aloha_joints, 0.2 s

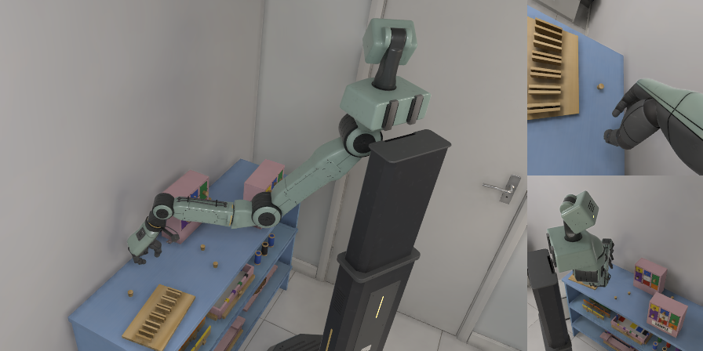R joints -63 35 62 -2 -73 -30, 396 591 109, 23 -29 -93, 5 96 -29, 19, tips 19 30 149, 20 83 150, 8 53 89, -14 49 79. Torso joints 756. Base. Camera -850 931 1375, 69 -44 -57, -49 -87 8
[-1.101, 0.608, 1.084, -0.042, -1.277, -0.526, 0.16, 0.019, 0.030, 0.149, 0.020, 0.083, 0.150, 0.008, 0.053, 0.089, -0.014, 0.049, 0.079, 0.756, 0.000, 0.000, 0.000]

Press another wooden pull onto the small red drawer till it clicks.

[-1.092, 0.610, 1.059, 0.004, -1.215, -0.395, 0.16, 0.019, 0.030, 0.149, 0.020, 0.082, 0.150, 0.008, 0.053, 0.089, -0.014, 0.049, 0.079, 0.756, 0.000, 0.000, 0.000]
